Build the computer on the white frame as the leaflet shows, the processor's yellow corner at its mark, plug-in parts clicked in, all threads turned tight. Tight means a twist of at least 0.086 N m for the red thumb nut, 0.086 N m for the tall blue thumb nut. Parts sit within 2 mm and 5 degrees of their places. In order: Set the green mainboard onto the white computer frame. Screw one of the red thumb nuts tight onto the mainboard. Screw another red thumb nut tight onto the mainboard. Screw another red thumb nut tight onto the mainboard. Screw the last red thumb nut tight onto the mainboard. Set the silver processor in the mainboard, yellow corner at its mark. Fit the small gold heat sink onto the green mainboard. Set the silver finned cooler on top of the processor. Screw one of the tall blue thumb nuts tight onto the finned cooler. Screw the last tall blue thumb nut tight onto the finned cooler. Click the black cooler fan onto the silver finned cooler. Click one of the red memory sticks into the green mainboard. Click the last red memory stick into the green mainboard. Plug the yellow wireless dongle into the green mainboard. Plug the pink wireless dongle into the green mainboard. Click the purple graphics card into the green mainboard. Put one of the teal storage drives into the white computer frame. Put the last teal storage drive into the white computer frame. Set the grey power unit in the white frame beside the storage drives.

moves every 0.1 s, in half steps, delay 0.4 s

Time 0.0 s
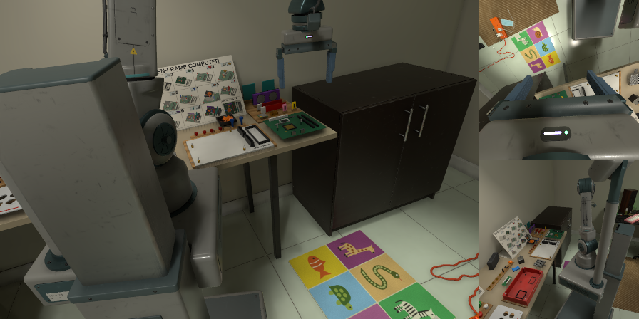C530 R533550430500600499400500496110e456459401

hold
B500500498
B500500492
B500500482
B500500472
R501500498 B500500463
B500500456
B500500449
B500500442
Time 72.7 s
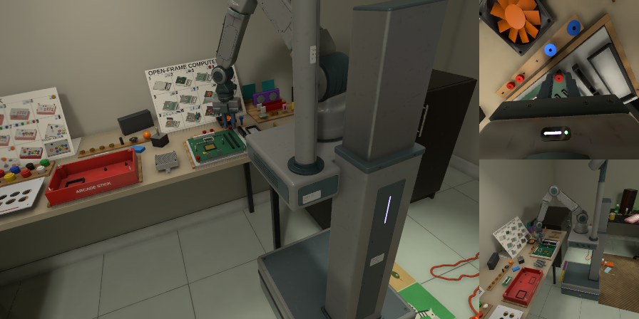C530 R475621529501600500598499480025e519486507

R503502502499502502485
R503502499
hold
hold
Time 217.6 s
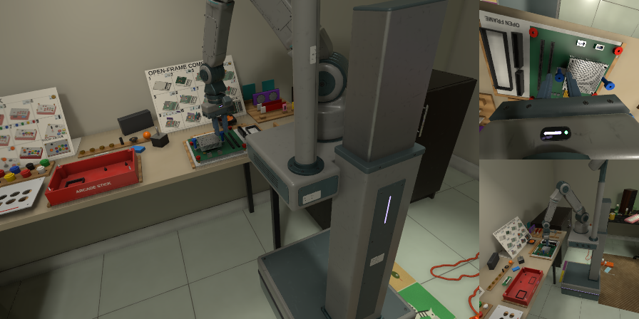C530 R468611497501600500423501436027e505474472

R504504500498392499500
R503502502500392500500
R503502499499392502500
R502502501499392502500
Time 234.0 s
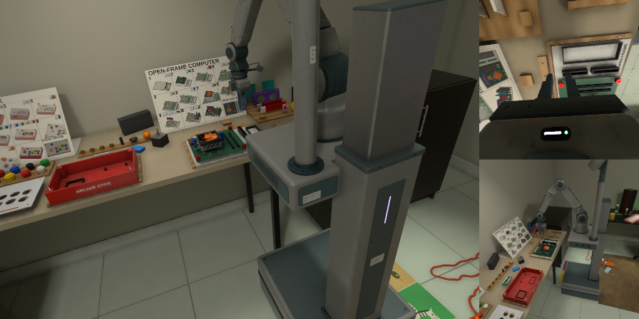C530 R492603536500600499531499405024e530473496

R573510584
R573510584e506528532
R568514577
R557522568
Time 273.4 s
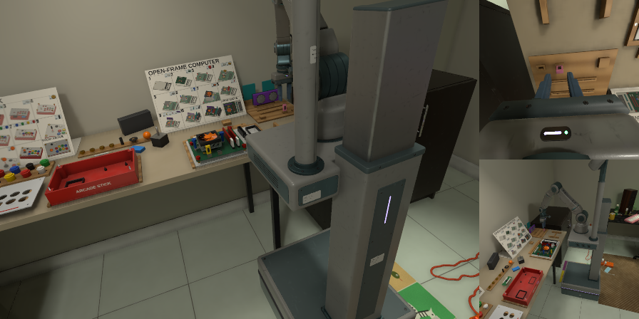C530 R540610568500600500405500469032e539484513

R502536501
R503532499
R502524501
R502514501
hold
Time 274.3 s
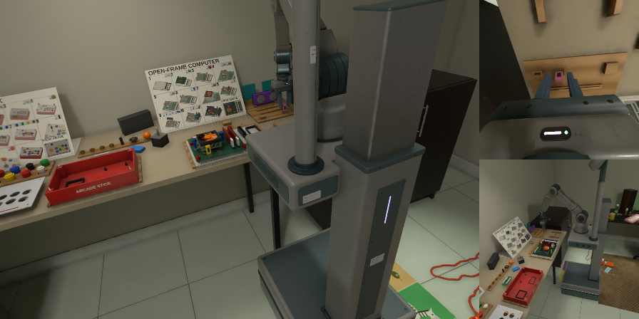C530 R540619567500600499405500469032e539490518

hold
R502500501
R502486501
R501470498
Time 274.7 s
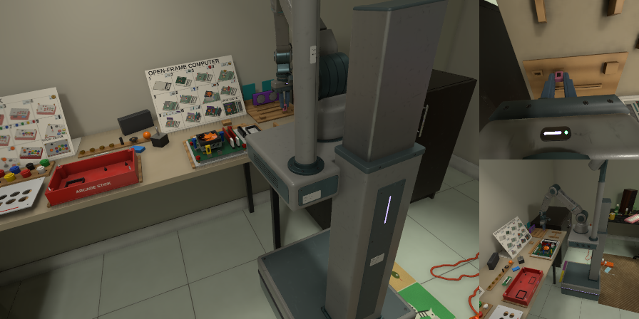C530 R540619567500600499405500469016e539490518

R498458496
R492454490
R482458475
R468468457
R450480437
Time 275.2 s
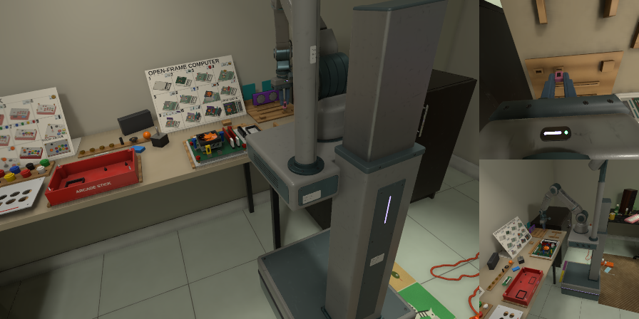C530 R539615567500600499405500469016e539488516

R436490424e441466431
R430496415e439468430
R429496412e442472430
R431496414e447474430
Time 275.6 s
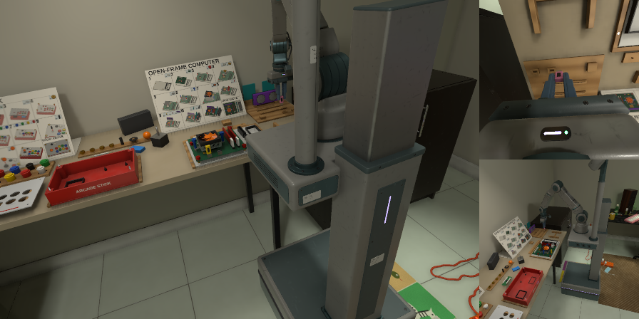C530 R534606561500600500405500469016e537480508

R433498415e448478431
R431498414e450482432
R430496415e451484430
R430496415e451488430
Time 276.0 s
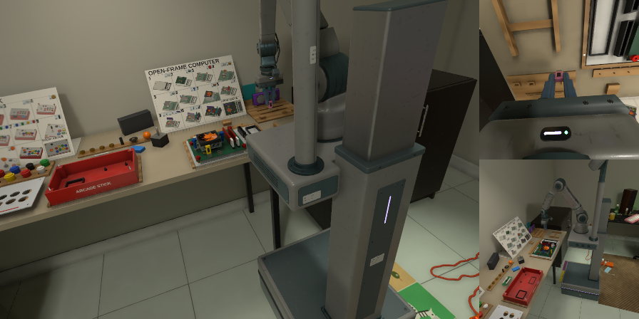C530 R519604543501600500405501469016e529474497

R431496414e451492430
R431496414
R431496414
R430496415
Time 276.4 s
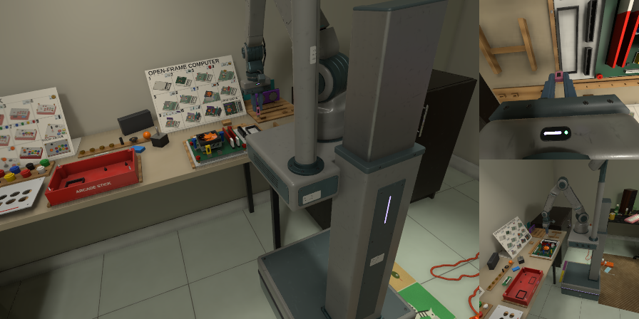C530 R504603525501600500405501469016e524469485

R432496416
R432498416
R432498416
R433498417
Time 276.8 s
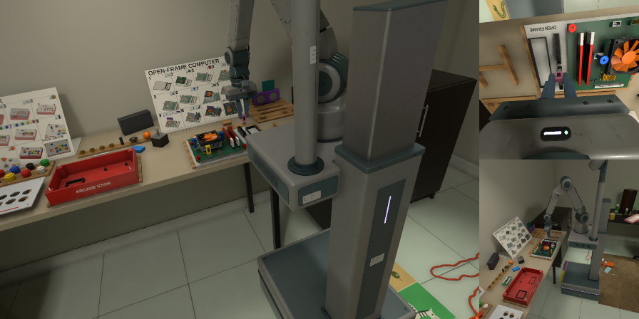C530 R489602507501600500405501469016e518467472

R438504425
R456524445499500502500
R475544471
R492550490
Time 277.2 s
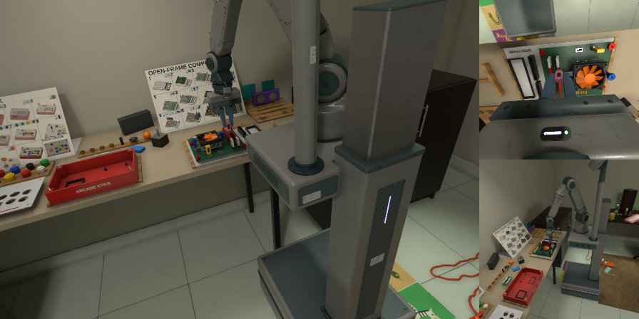C530 R474601489501600500405501469016e514466461

R500542500
R503526502
R503512502
hold
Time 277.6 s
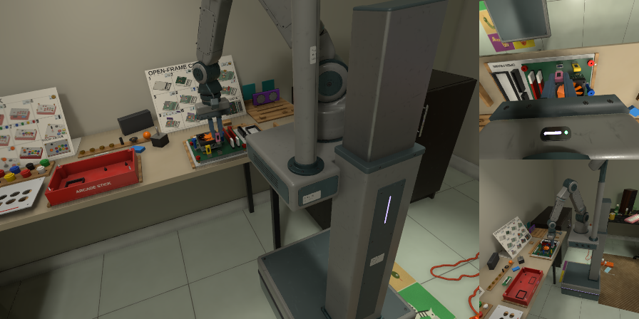C530 R466606479501600500405501469016e507469456

hold
R503508502
R503514502
R503516502
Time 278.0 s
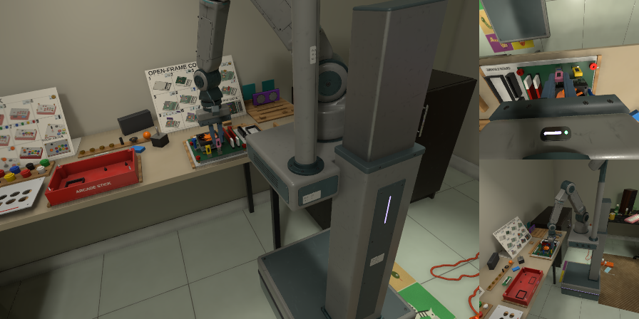C530 R465610479501600500405501469016e503472458

R503514502
hold
hold
hold
R503516502
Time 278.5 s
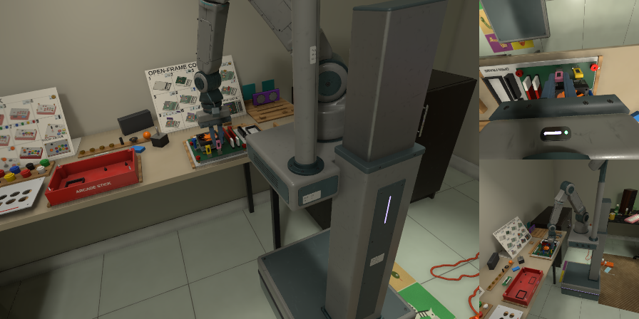C530 R465612479501600500405501469016e502473459

R503526502
R503532502
R503536502
R502532501
hold
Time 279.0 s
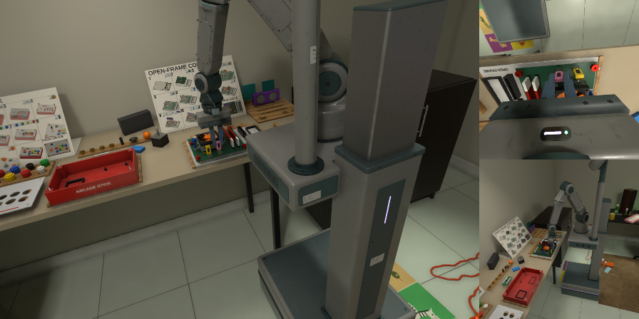C530 R466613479500600500405500469016e501473460

hold
R503516502
R503506502
R503502502
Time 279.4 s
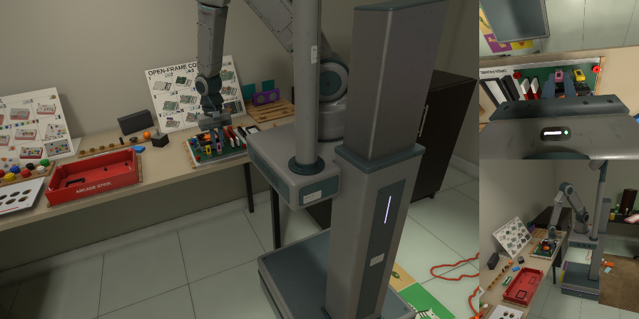C530 R466615479500600500405500469016e499475461

R503500502
hold
hold
R503500502500500500510
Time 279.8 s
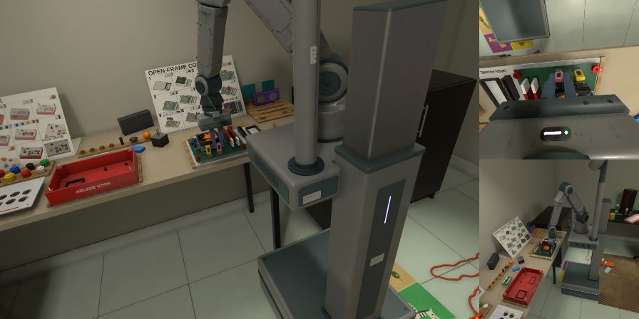C530 R466615479500600500405500469016e500474460

hold
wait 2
R502494501
R502476501
R505456503500498500500
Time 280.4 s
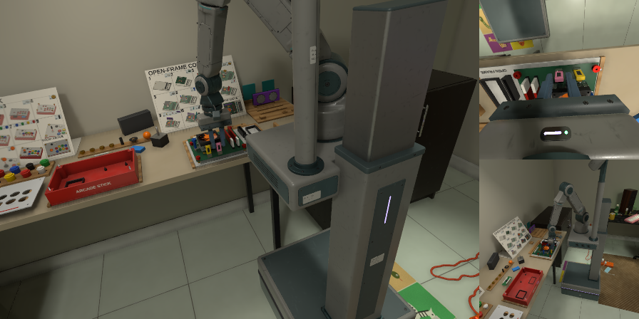C530 R466615479500600500405500469026e500474460

R508442510
R514444527500492500507
R523456554500482500500
R534474579500474500500
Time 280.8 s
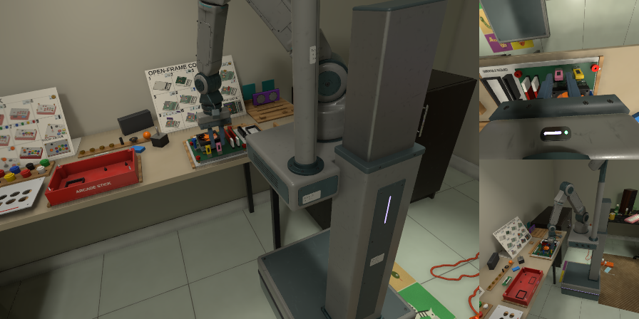C530 R465612479501600500405501469026e502473459

R541490595498468499500e495510539
R545500602498466499500e488516547
R546504605500466500500
R549502605500466500500
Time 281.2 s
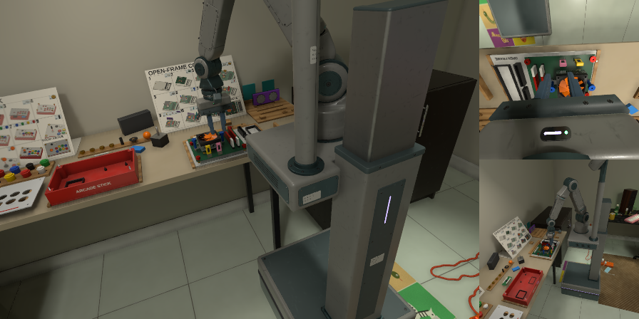C530 R468601484501600500407501463033e511467458

R547502603500464500500
R547502603500464500500
R544502604500464500500
R546500605500464500500
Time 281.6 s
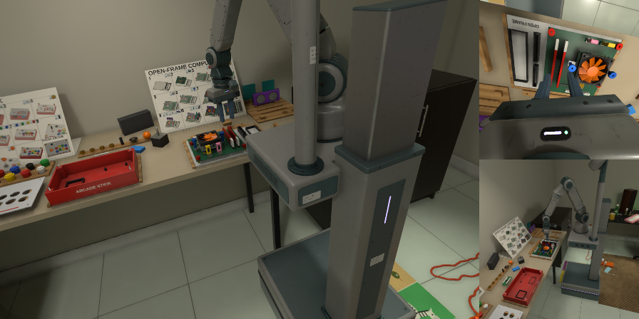C530 R476599504501600500418500442033e515467469

R547502603500464500500
R547502603502466501500
R545502602502466501500
R545500602500464500500
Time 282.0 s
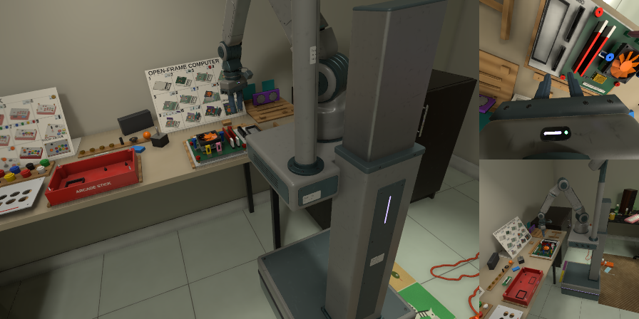C530 R486599525501600499436500423033e519470482

R547500603500464500500
R547502603500466500500
R545502602500466500500
R545502602500464500500
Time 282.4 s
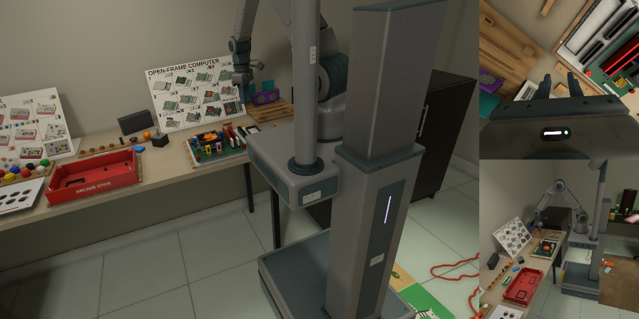C530 R495599547500600499457500410033e525475495

R545500602502464501500
R545500602502466501500
R545502602500466500500e502552546
R542508596500466500500e499556544
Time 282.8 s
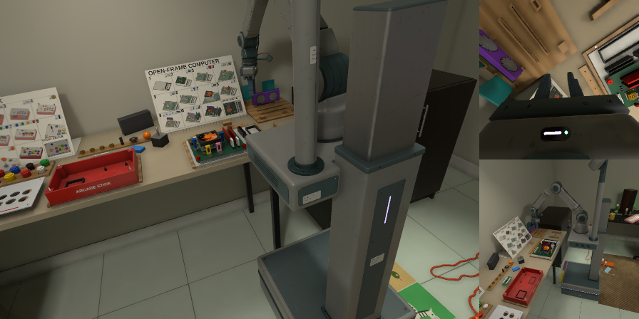C530 R504599568501600499481499402033e531482508

R537516586502466501500
R528524562502470501500
R517532534500476500500
R504530512500484500500
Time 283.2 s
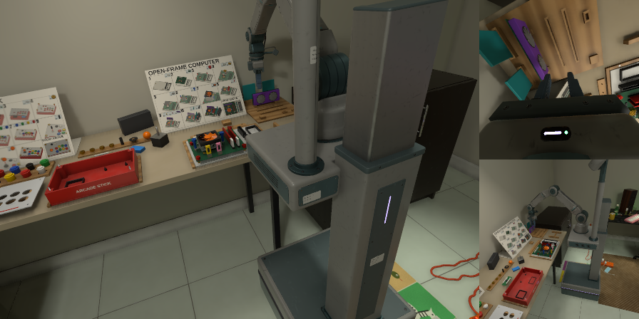C530 R513598589500600499507499400033e537492520

hold
R502506501
hold
R502502501
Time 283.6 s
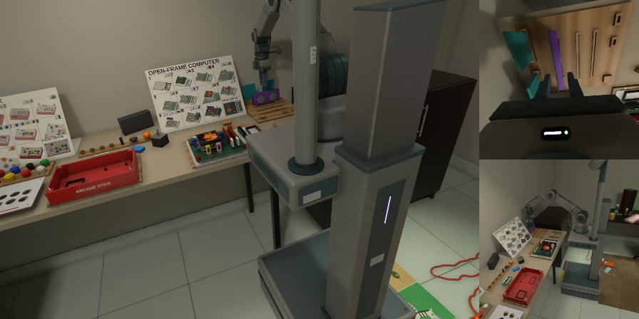C530 R519603602500600498528498404033e541504528

R502508501
R502522501
R502536501
R502542501
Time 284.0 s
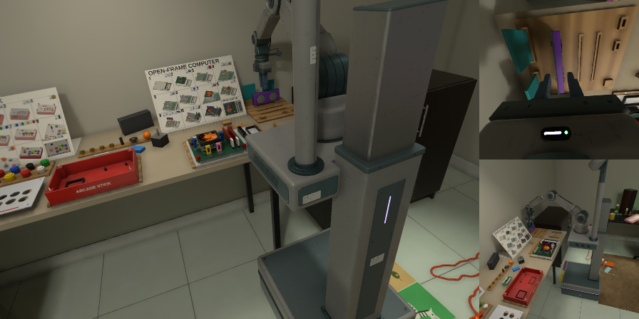C530 R519605602500600499531499405033e541505529

R503538499
R502530501
R502520501
hold
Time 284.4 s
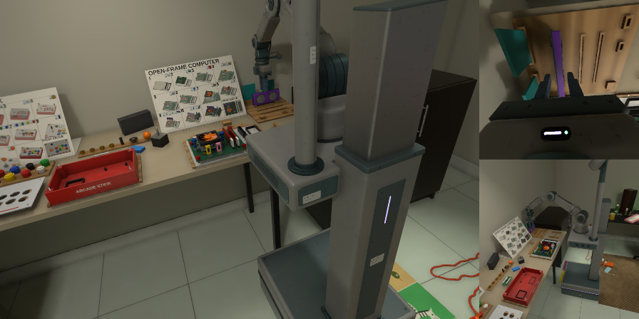C530 R519609602500600499531499405033e541506530

R502506501
hold
R502502501500500500467
hold
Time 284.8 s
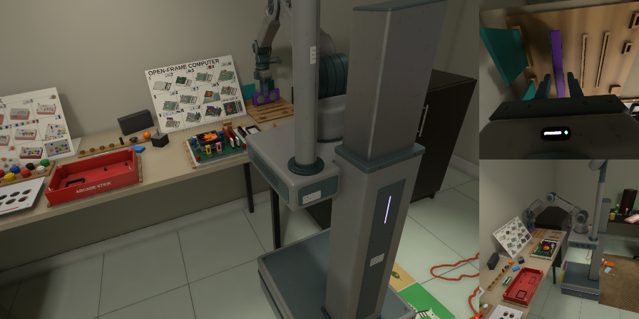C530 R519614602500600499531499405033e541510531

hold
hold
R502492501
R502476501
R502460501
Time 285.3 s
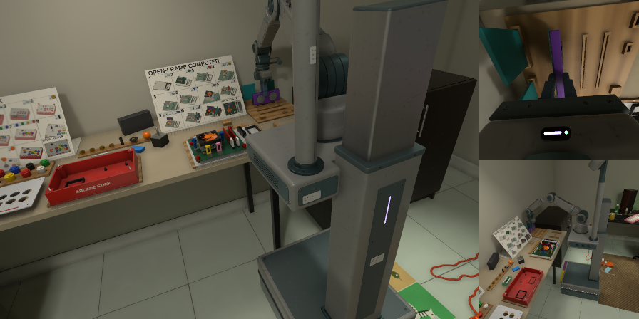C530 R519615602500600499531499405016e541510531

R503450502
R503444502
R502444501
R498446499
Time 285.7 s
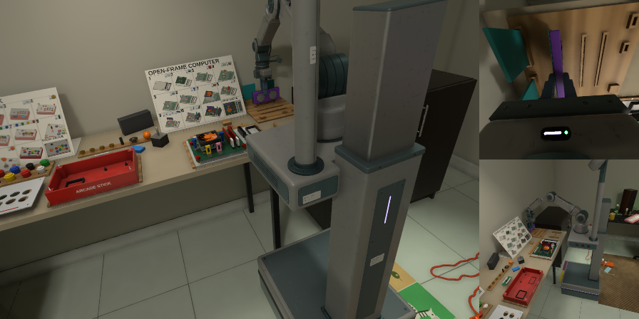C530 R519611602500600499531499405016e541508531

R494448494500500500500
R484454481
R470468461
R454484441
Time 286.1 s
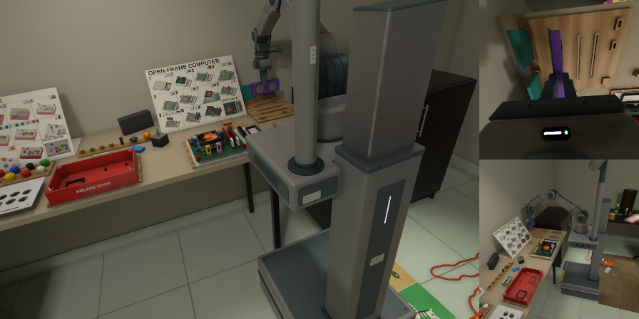C530 R519600602500600499531499405016e542503528

R440500426
R432508416
R429512412
R430510411
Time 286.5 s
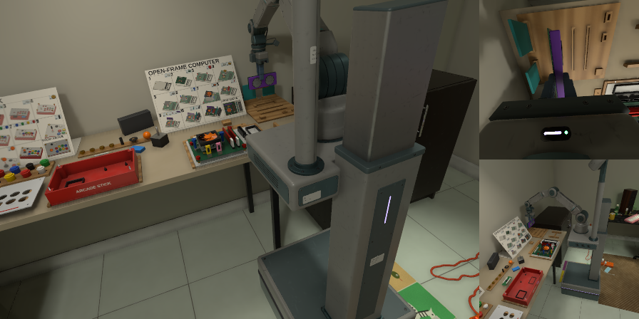C530 R514591596500600499531499405016e541496523

R432510412
R431510414e438476448
R429510412
R429510412
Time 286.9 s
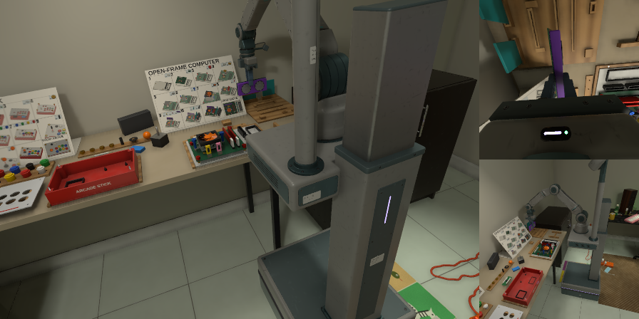C530 R500593579500600499531499405016e534487514

R429510412
R431512414
R429512412
R431510414
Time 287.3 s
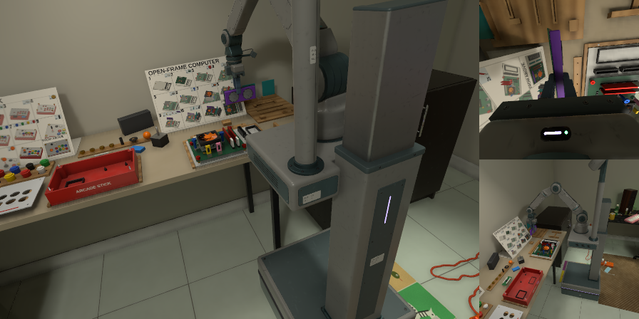C530 R485595560501600499531499405016e527481505

R431510414
R431510414
R429510412
R436516421
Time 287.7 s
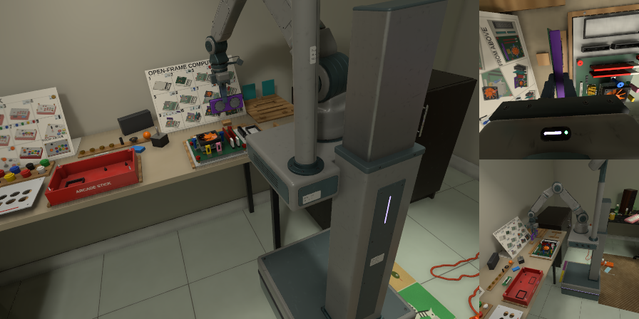C530 R469597542501600499531499405016e519478497

R447524433
R465532453
R483536478
R496530495
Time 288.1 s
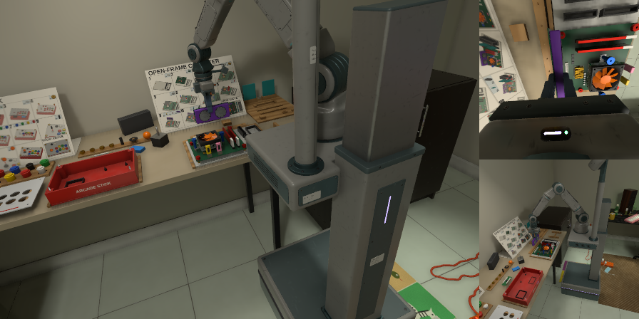C530 R454599524501600500531499405016e511478489

R502518501
hold
hold
hold
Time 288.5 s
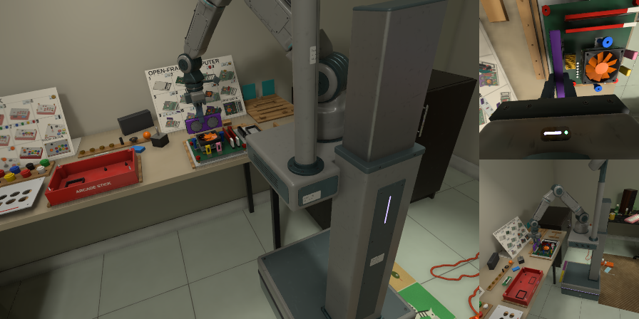C530 R448605516501600499531499405016e504481486

hold
hold
hold
R504500500
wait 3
R502506501500498500500
R504514500
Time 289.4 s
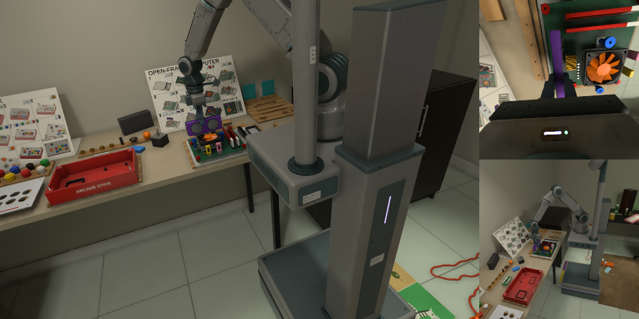C530 R448606516501600499531499405016e503482487

R504522500
R504526500
R503530499
R502538501
R503536502
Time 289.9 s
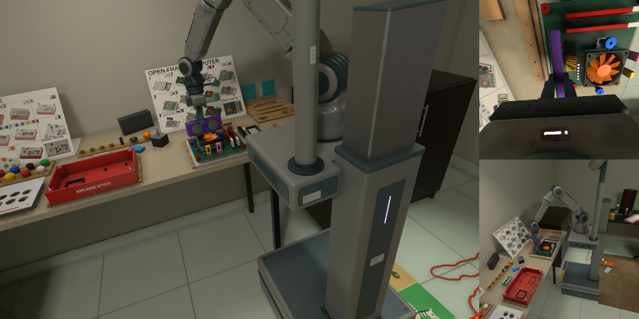C530 R448608516501600500532499405016e503482487

hold
hold
R504522500
R504514500
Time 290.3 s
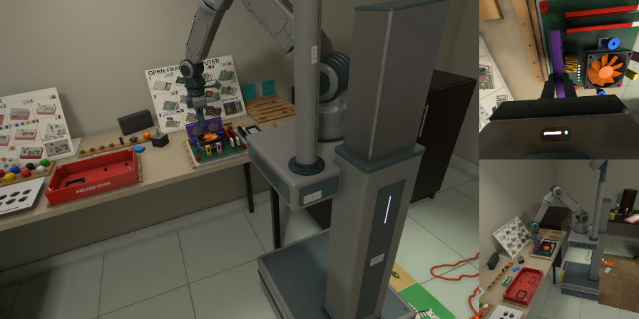C530 R448610516499600500531500405016e502483488

R504508500
R504502500
R504500500
R504498500
hold
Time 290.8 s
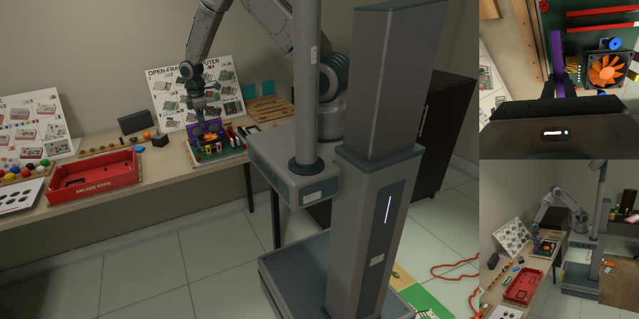C530 R448610516500600500531500405016e502484488

hold
R503498502500500500510
R503498502500500500509
hold
hold
